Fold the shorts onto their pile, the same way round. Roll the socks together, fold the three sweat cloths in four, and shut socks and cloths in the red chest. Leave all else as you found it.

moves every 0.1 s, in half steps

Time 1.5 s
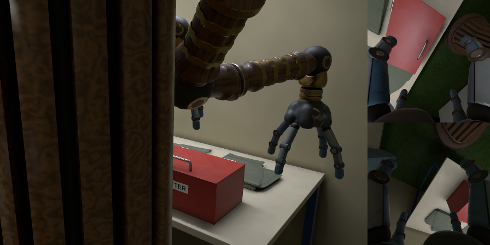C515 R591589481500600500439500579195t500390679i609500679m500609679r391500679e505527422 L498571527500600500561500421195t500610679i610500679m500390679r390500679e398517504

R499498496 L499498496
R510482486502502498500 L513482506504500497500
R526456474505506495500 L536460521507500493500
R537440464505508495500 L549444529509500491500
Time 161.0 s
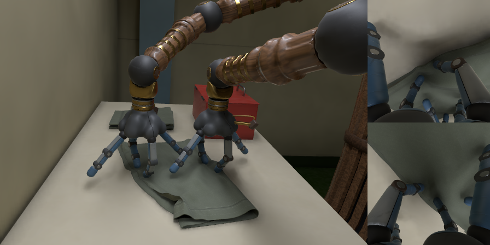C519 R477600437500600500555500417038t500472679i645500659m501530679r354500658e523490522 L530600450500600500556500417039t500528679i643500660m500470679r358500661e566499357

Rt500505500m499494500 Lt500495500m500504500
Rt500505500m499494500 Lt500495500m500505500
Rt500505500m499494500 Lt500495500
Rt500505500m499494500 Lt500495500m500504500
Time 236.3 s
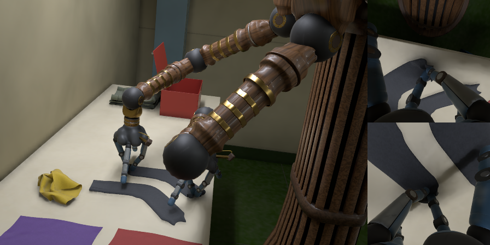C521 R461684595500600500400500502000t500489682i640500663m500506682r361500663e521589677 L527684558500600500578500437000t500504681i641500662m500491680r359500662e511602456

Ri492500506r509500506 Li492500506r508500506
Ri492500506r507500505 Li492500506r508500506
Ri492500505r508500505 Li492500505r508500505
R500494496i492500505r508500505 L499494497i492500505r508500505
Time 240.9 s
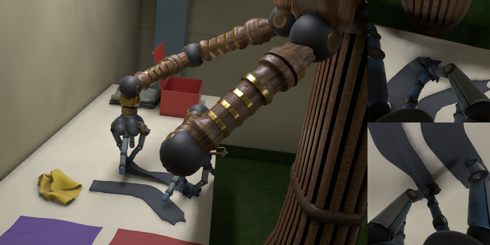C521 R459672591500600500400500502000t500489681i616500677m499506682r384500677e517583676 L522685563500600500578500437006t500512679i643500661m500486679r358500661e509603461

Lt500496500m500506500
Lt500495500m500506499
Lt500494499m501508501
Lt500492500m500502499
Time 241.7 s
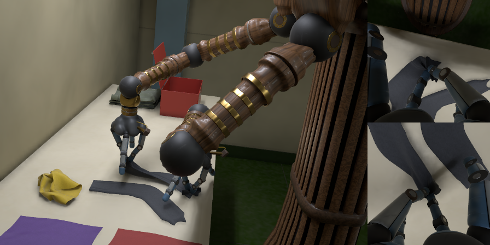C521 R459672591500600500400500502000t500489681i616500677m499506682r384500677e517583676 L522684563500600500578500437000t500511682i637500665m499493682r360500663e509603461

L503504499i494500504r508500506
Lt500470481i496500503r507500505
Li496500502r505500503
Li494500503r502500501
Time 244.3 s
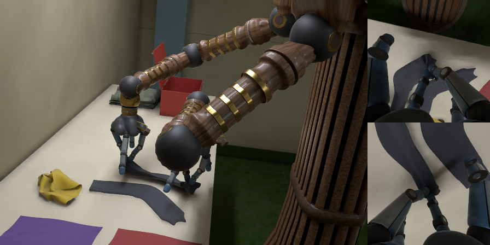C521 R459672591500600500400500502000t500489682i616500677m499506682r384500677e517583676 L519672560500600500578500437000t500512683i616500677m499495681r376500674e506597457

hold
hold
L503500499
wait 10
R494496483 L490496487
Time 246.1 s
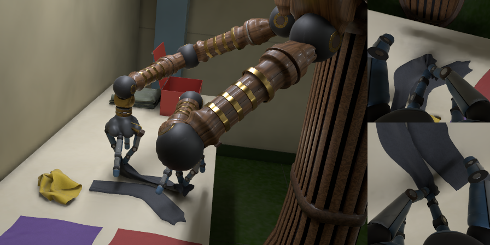C521 R455671582501600500400501502000t500489682i616500677m500506682r384500677e512583669 L513670552500600500578500437000t500512683i616500677m499495681r376500674e507593450

R483492461e474490462 L475492471
R483490461499500502500e476494461 L473492470
R485492462e480496462 L475492471
R488502470 L482502474
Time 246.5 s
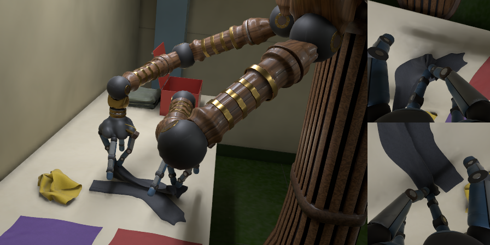C521 R451669574500600500400500502000t500489682i616500677m500506682r384500677e507581661 L507669546500600500578500437000t500512683i616500677m499495681r376500674e508589443

R491512479 L489512479
R493518484 L492518482
R494516483 L493518484
R493516484 L493516484
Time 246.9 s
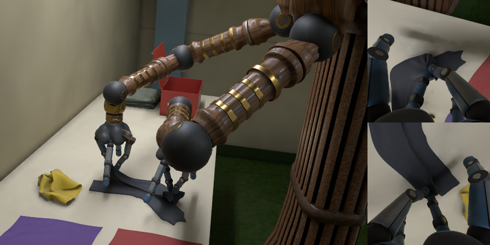C521 R448673570500600500400500502000t500489682i616500677m500506682r384500677e505583656 L504673542500600500578500437000t500512683i616500677m499495681r376500674e511588439

R493516484 L494516483
R494516483 L492518482
R494516483 L491518484e502492488
R494518483 L491516484
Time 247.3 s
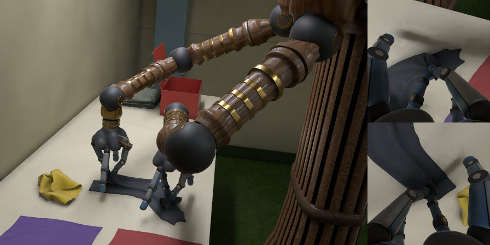C521 R446677566500600500400500502000t500489682i616500677m499506682r384500677e504584651 L502677537500600500578500437000t500512683i616500677m499495681r376500674e512587436

R493516484 L493514484
R497508492 L499508491
hold
hold
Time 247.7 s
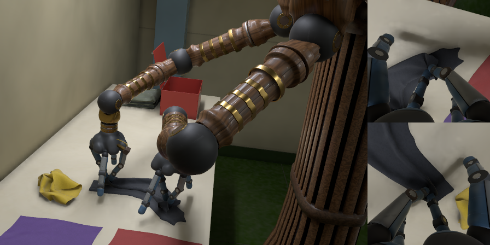C521 R446679564500600500400500502000t500489682i616500677m500506682r384500677e504585647 L502679536500600500578500437000t500512683i616500677m499495681r376500674e513587435

L501498503
hold
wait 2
L503500503
hold
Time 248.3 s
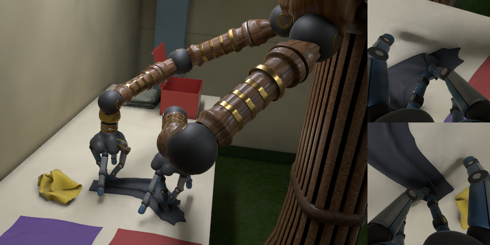C521 R446679564500600500400500502000t500489682i616500677m500506682r384500677e504585648 L502679536500600500578500437000t500512683i616500677m499495681r376500674e513587435

hold
hold
hold
hold
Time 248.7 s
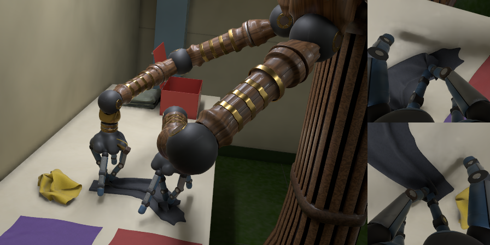C521 R445679564500600500400500502000t500489682i616500677m501505681r384500677e504585648 L502679536500600500578500437000t500512683i616500677m499495681r376500674e513587435

hold
hold
L502498501
hold
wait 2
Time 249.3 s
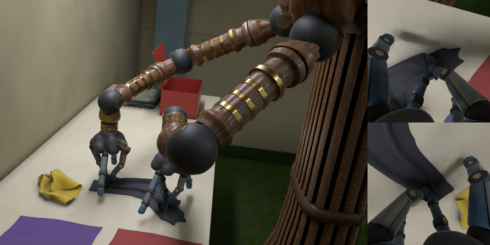C521 R446679564500600500400500502000t500489682i616500677m502505681r384500677e504585648 L502679536500600500578500437000t500512683i616500677m499495681r376500674e513587435

hold
hold
hold
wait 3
R500500496 L496500494
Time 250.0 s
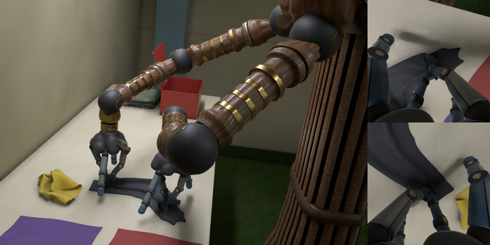C521 R445679564500600500400500502000t500489682i616500677m502505681r384500677e504585648 L501679536500600500578500437000t500512683i616500677m499495681r376500674e513587435

R496500488 L491500486
R496500483 L489500483
R496500483e489494474 L489502483
R496500483 L489502483
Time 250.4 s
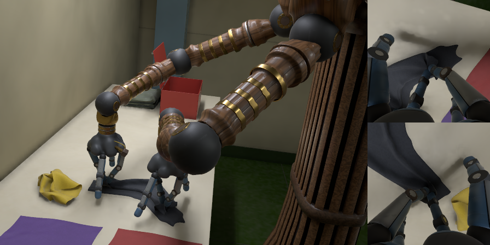C521 R444680560500600500400500502000t500489682i616500677m502505681r384500677e502585644 L499680532500600500578500437000t500512683i616500677m499495681r376500674e514585432

R495500485 L491500486
R497504490 L495504492
R499508497 L499508497
R500510500 L500510500
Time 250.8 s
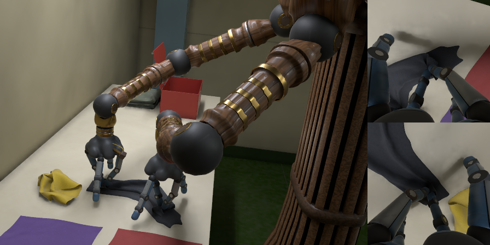C521 R443681558500600500400500502000t500489682i616500677m502505681r384500677e502585641 L497681530500600500578500437000t500512683i616500677m499495681r376500674e515585431

R500508500 L500510500
R500504500
hold
hold
hold
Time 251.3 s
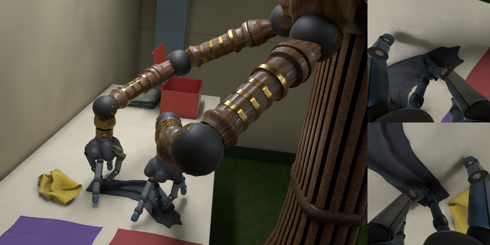C521 R443683558500600500400500502000t500489682i616500677m502505681r384500677e502586640 L497682530500600500578500437000t500512683i616500677m499495681r376500674e516585431

R501496503 L503498499
R497496503t500521486i505500497m498473482r495500497 L505496498t500477485i506500498m501526482
R495496502t500503493i517500491m498495493r483500491 L506496496t500496492i518500490m501503493r486500490
R497494501t500488498i523500486m498517499r477500487 L506496496t500511497i522500486m501482498r479500484
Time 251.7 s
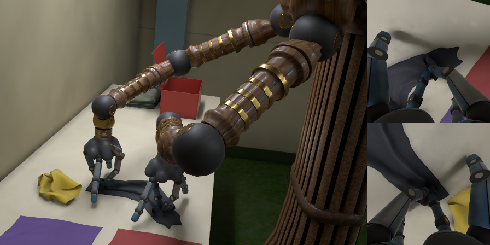C521 R442682558500600500400500502000t500488679i626500672m502506681r375500672e502585640 L497682529500600500578500437000t500513680i626500672m499494680r372500672e516585430

R497494501t500484500i517500490m498522498r478500486 L507496498t500515499i521500485m501477500r480500485
R497496503t500482500i514500490m498524498r485500489 L507496498t500517499i516500488m501472501r486500489
R497496503t500492500i510500492m500515500 L504496500t500508499m500486500r492500493
Rm500505500 Lt500502499m500496499r496500496
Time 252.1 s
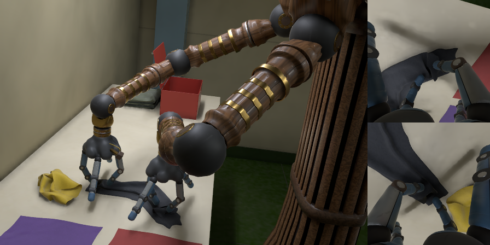C521 R441681558500600500400500502037t500471679i643500661m500528678r357500660e501585639 L498681528500600500578500437039t500529678i645500658m500470679r357500660e517585429

Rt500502500r496500496 Lt500499500m500502499r497500497
Ri502500498 Lm500502500r496500496
L502496501
R499486502r496500496 L505486498
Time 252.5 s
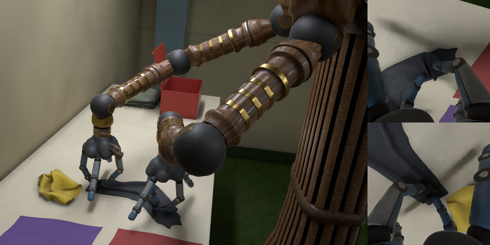C521 R441681558500600500400500502035t500473679i644500660m500527679r358500661e501585639 L498681528500600500578500437036t500528679i646500658m500472679r357500661e517584429

R497472503i502500498 L508474495r497500497
R495466502i503500497 L509470493
R496468500e489480496 L509468493
R496470500 L509468493r497500497
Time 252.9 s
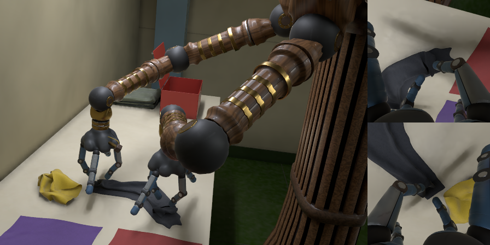C521 R439674558500600500400500502035t500473679i643500660m500527679r357500661e500582640 L500674526500600500578500437036t500528679i646500658m500472679r359500662e517582426

R497468507i504500496 L508470495
R506458530 L511472494500504500500r497500497
R513448554500502500500 L514470492500506500500r497500497
R517444567e509480566 L514470492498506499500r497500497e493474491
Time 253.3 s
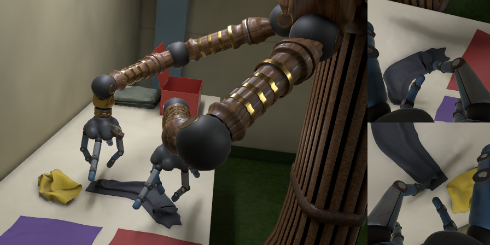C521 R440665566499600500400499503035t500473679i643500660m500527679r357500661e500579648 L502668524500600500576501435036t500528679i646500658m500472679r360500663e518578424

R519442567501502498500e510476564 L516470493498508499500r497500497
R519444567501504498500e513478561 L514470492500508500500r497500497
R520446565e516478560 L514470492500508500500r497500497
R518444565501502498500e516474558 L514472492500508500500
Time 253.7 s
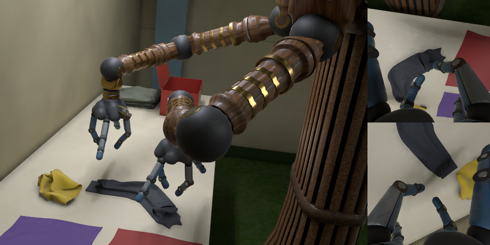C521 R444653580499600500400499505035t500473679i643500660m500527679r357500661e504574664 L505661522500600500571501430036t500528679i646500658m500472679r363500665e517573421

R520444565 L514472492500508500500r495500496
R519444567501502498500 L514470492498506499500r494500495
R517444567 L516470493498506499500
R517444567501502498500 L514472492500508500500r495500496
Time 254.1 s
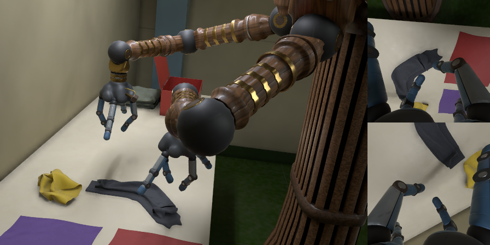C521 R447640594499600500400499506035t500473679i643500660m500527679r357500661e509569677 L507655520500600500568500426036t500528679i646500658m500472679r360500663e518568419

R517448560e521470547 L512474492500508500500r495500496
R513468537501502498500e511480526 L508482495
R506488513 Lr496500496
Lr497500497
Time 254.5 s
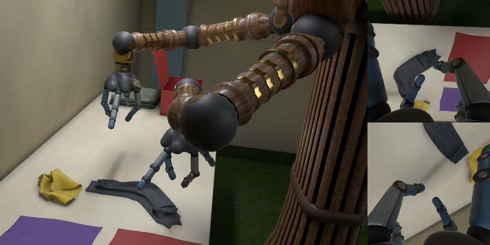C521 R449635601500600500400500507035t500473679i643500660m500527679r357500661e513565684 L509652519500600500566500424036t500528679i646500658m500472679r356500659e518565417

hold
hold
hold
L506498502
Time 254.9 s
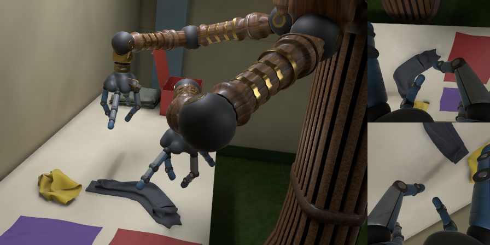C521 R449635601500600500400500507035t500473679i643500660m500527679r357500661e513565684 L508652519500600500566500425036t500528679i646500658m500472679r354500657e518565417

R504498501
hold
hold
L495532502500508500500t500503500m500497500
L488562504500516500500t500507500m500493500
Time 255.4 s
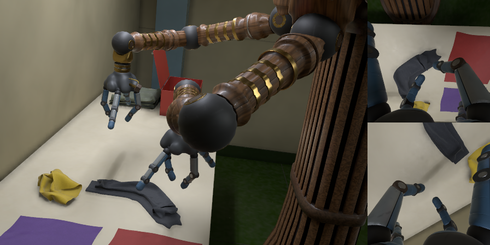C521 R449635601500600500400500507035t500473679i643500660m500527679r357500661e513565684 L508655520500600500564500423036t500528679i646500658m500472679r354500657e518566418

L485572505500518500500
L486572508500518500500
L486572508500518500500
L487568506502516501500e488518521
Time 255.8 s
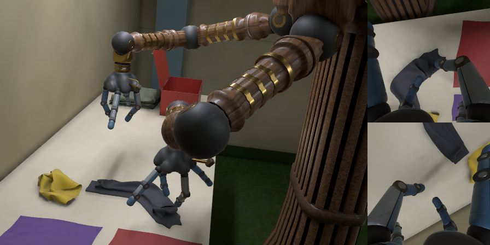C521 R449635601500600500400500507035t500473679i643500660m500527679r357500661e513565684 L504672521501600499552499415049t500535679i646500658m500466679r354500657e516572422

L492548503501510503500
L500528500
L502520501
L503520499
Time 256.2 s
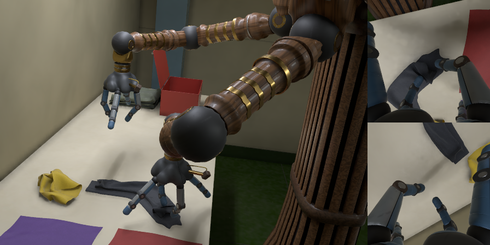C521 R449635601500600500400500507035t500473679i643500660m500527679r357500661e513565684 L503680521500600500548500412050t500535679i646500658m500465679r354500657e515575424

L502520501
L502520501
L502512501
hold
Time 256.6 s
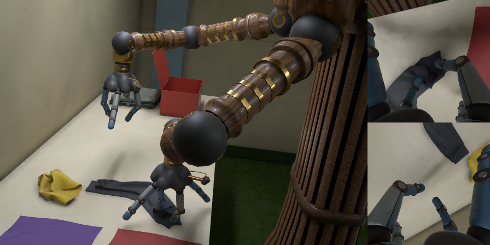C521 R449635601500600500400500507035t500473679i643500660m500527679r357500661e513565684 L503684521500600500548500412049t500535679i646500658m501466678r354500657e516577425

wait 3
L502500501
Lm499499500
L500500500m499499501
hold
Lm499498501
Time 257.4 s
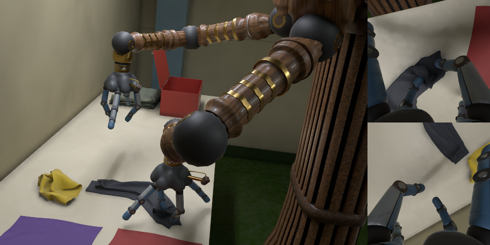C521 R449635601500600500400500507035t500473679i643500660m500527679r357500661e513565684 L503684521500600500548500412049t500535679i646500658m500466679r354500657e516577425

hold
Lt500498500m499502500
L501500503t500496500m500505500
L500500504t500496500
L500500506t500496500m500505500
L500500506t500496500m500505500
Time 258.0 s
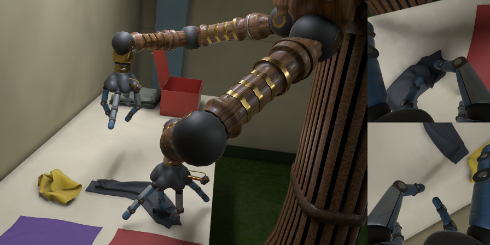C521 R449635601500600500400500507035t500473679i643500660m500527679r357500661e513565684 L503684522500600500548500412040t500531679i646500658m500471679r354500657e515577425

L498500506t500496500m500504500
L498500506t500496500m500504500
L500500506t500496500m500504500
L500500506t500496500m500504500
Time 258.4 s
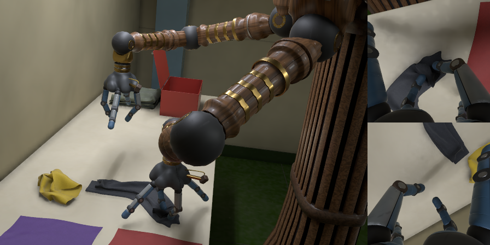C521 R449635601500600500400500507035t500473679i643500660m500527679r357500661e513565684 L502684523500600500548500412030t500526679i646500658m500476678r354500657e515578426

L498500506t500496500m500504501
L498500506t500496500m500503501
L500500506t500495500m500504501
L500500506t500495500m500504500
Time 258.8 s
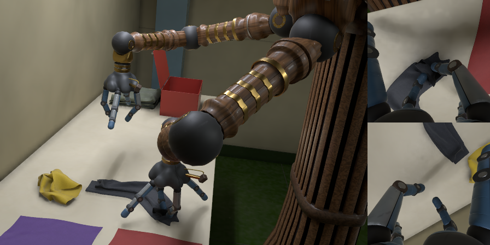C521 R449635601500600500400500507035t500473679i643500660m500527679r357500661e513565684 L501684524500600500548500412019t500521679i646500658m500481678r354500657e514578427

L498500506t500495500m500504500
L498500506t500495500m500504500
L500500506t500495500m500504501
L500500506t500495500m500503501
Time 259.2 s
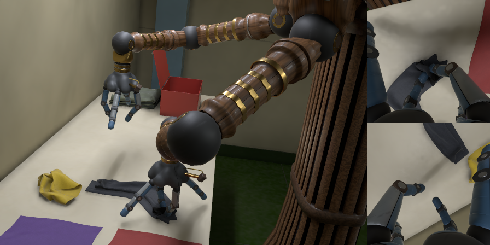C521 R449635601500600500400500507035t500473679i643500660m500527679r357500661e513565684 L501684526500600500548500412008t500515679i646500658m500487678r354500657e513579428

Lt500495500m500504501
Lt500495500m500504501
Lt500494499m500505500
Lt500496499m500505501
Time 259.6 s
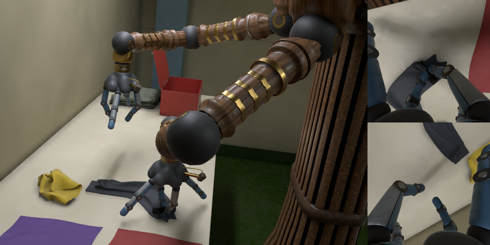C521 R449635601500600500400500507035t500473679i643500660m500527679r357500661e513565684 L500684526500600500548500412002t500512681i646500658m500490680r354500657e513579429

Lt500488494i497500502m500514492r503500503
Lt500479488i493500506m500525483r507500506
Lt500473483i492500506m500533475
Li492500506r508500506
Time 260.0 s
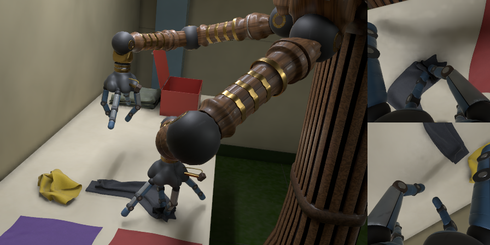C521 R449635601500600500400500507035t500473679i643500660m500527679r357500661e513565684 L500684526500600500548500412000t500511681i640500662m500492680r359500662e513579429

Li492500506r508500506
Li492500505r508500506
R512498509500490500500 L501500503497500497500i492500505r508500505
R524498522500478500500 L500496504493500495500i492500505r508500505
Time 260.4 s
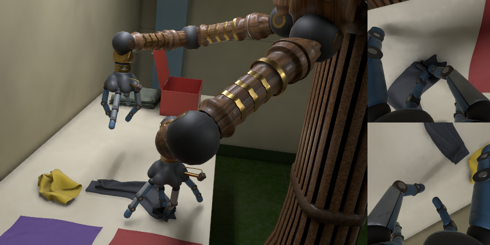C521 R450635602500600501400500504035t500473679i643500660m500527679r357500661e513565685 L500684526500600499548499412000t500511681i631500669m500492680r368500669e512578429

R531498531500470500500 L500492506491500496500i492500505r508500505
R533498532500468500500 L500490506489500496500i492500504r508500505
R532500529500468500500e520488527 L500488506490500494500i492500504r509500505
R532500529500468500500 L498488506491500495500i493500504r506500503
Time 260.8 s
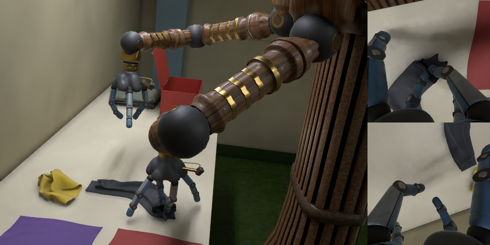C521 R457635608499600500402500480035t500473679i643500660m500527679r357500661e519564692 L500682527504600492548491413000t500511681i621500674m500492680r378500674e507578435

R532498529500470500500 L499490504491500495500
R532498527501470498500 L500490504490500494500i496500502r503500501
R530498529501468498500 L498488506489500496500r503500501
R529498530500470500500 L498490506489500496500r503500501
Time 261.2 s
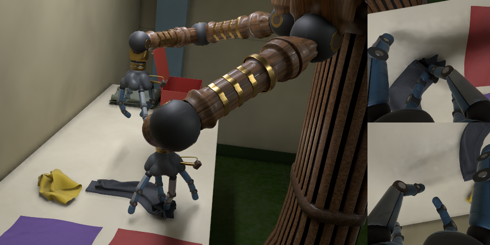C521 R463635615499600501410500457035t500473679i643500660m500527679r357500661e525562699 L499680528508598485548483414000t500511681i616500677m500492680r383500676e503577440

R534502528498468499500e526486527 L499492508488500493500
R536506529501466498500e525488525 L496494509486500492500
R536506529501466498500e526492523 L496494511484500492500
R536508529500464500500 L496496511484500492500
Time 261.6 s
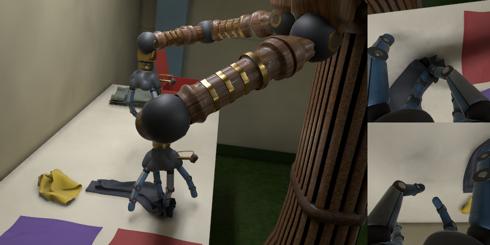C521 R470636621500600500424500435035t500473679i643500660m500527679r357500661e532560705 L498678529514596475546471416000t500511681i615500677m500492680r384500677e497577449

R534508528500464500500 L496496511484500492500
R537508527501464498500 L496496509484500492500
R537506527501466498500 L496496509484500492500
R535506526500466500500 L496494511484500492500
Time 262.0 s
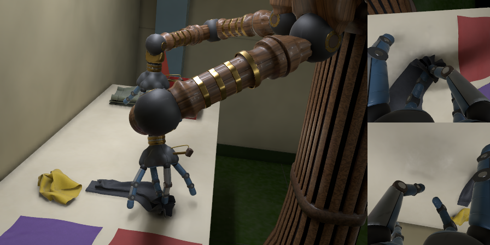C521 R478638628500600500445500417035t500473679i643500660m500527679r357500661e540558711 L497677532520591463544458421000t500511681i615500677m500492680r384500677e492578460

R534508528500464500500 L496494511484502492500
R534508528500464500500e530482522 L496496509484502492500e481498555
R534508522500466500500 L495500509486500492500e484500552
R531506514500466500500 L495502509486500492500e488502549
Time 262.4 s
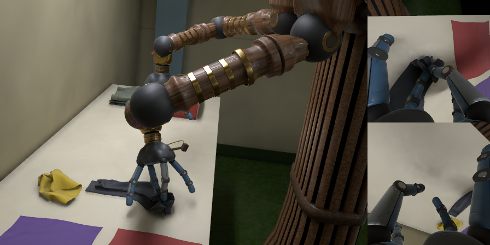C521 R485640634499600500470500405035t500473679i643500660m500527679r357500661e548554717 L496677534526584453541446426000t500511681i615500677m500492680r384500677e488578471

R531506510501464498500 L496506509488500493500e489502550
R529506509501464498500 L496506509487500495500e486496553
R529508509500464500500 L496506509487500495500e485492554
R531508510500466500500 L494506510488500493500e487492555
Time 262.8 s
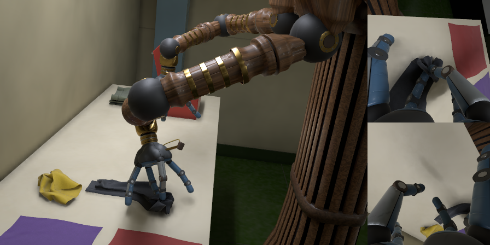C521 R491642637500600500498500400035t500473679i643500660m500527679r357500661e552552719 L495678536530577444538437432000t500511681i615500677m500492680r384500677e486577482

R531506510500466500500 L495504509488500493500e492496553
R531506510500464500500 L495506509490500494500
R529506509500464500500 L496506509490500494500e500506551
R529508507500466500500 L496506509487502495500e497502557
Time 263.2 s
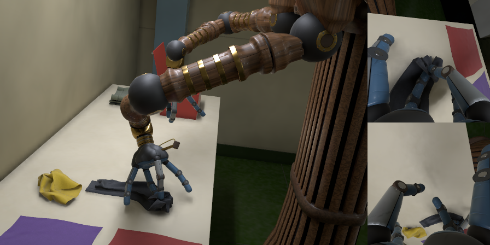C521 R497644639500600500525500403035t500473679i643500660m500527679r357500661e556548722 L494679538535570438534429439000t500511681i615500677m500492680r384500677e485577493

R521504506500476500500 L498502506491502496500e498500544
hold
L501500498
hold
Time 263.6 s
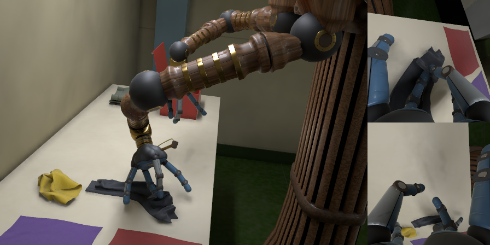C521 R500645641500600499536499407035t500473679i643500660m500527679r357500661e558547723 L493679539536567435532426441000t500511681i615500677m500492680r384500677e484577498

hold
hold
hold
R501500496
hold
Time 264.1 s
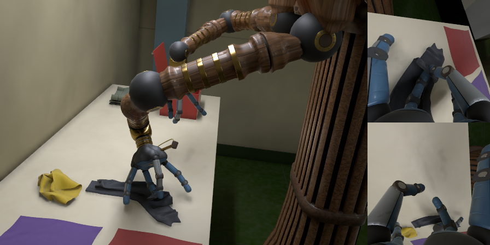C521 R500645640500600499535499406035t500473679i643500660m500527679r357500661e558547723 L493679539535567435532426441000t500511681i615500677m500492680r384500677e484577498

R501498496
hold
hold
L500492500t500475484i501500500m500531477r499500500
L499486502t500486490i511500495m500517486r490500495
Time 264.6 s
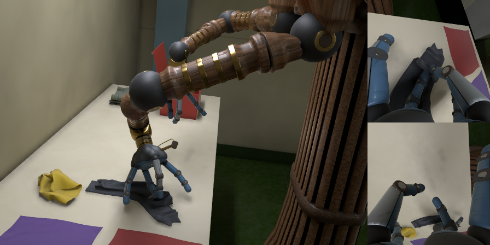C521 R500645640500600499535499406035t500473679i643500660m500527679r357500661e558547723 L493679539535567435532426441000t500511681i616500677m500492680r384500677e484577498

L499484502504500501500t500506498i520500489m500495496r483500491
L498482506509498505500t500511498i523500486m500484499r479500487
L491470518517498511500t500516500i521500485m500483500r481500487
L485462527525500514500t500512500m500485502r485500488
